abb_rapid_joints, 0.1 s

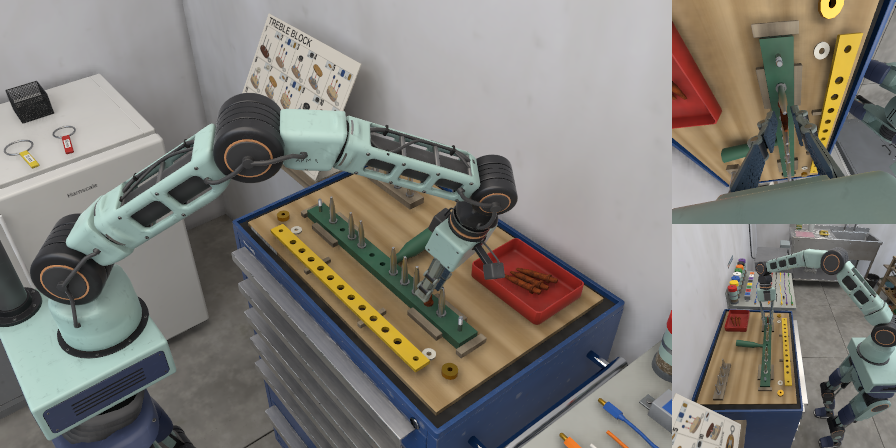R joints 38 50 8 65 9 79 45, 535 -257 81, -6 34 -94, -99 -17 0, 27. Torso joints 439. Base. Camera -55 -866 905, 43 65 -63, 81 -58 -6
MoveAbsJ [38.4,50.1,8.1,65.0,8.9,79.2,45.0], vmax, fine, tool0;
g_MoveTo 26.8;
Set_torso [438.5];
Set_base [0.0,0.0,0.0];

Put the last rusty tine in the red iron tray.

MoveAbsJ [38.4,50.0,8.0,65.2,8.9,79.0,44.9], vmax, fine, tool0;
g_MoveTo 0.0;
Set_base [0.0,0.2,0.0];
